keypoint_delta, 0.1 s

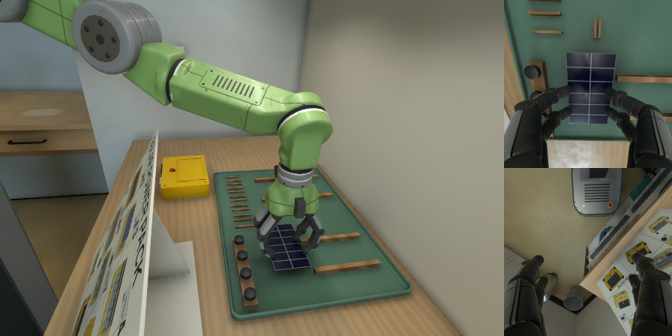R -384 179 95, 0 100 0, 63 0 78, 126, tips 18 -74 147, 18 74 147, -18 74 147, -18 -74 147. L 85 392 399, 0 100 0, 98 0 18, 48, tips 18 31 146, 18 -33 146, -18 -33 146, -18 37 147. Base. Camera 1237, 2 49 87, 100 -5 0

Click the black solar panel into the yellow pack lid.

R499500500501500500501500500 L499488503483501496516500502t500498500i500508499m500508499r500489498 B500500500
